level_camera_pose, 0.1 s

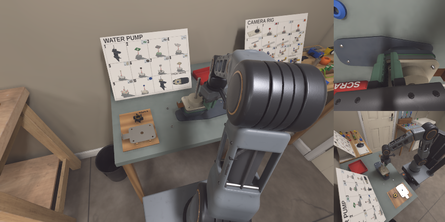R 180 495 475, -4 100 1, -89 -3 -46, 9. Base. Head -14 49. Camera 590, 0 75 66, 100 0 0
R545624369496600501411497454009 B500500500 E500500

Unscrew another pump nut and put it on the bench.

R547624370496600501443499418000
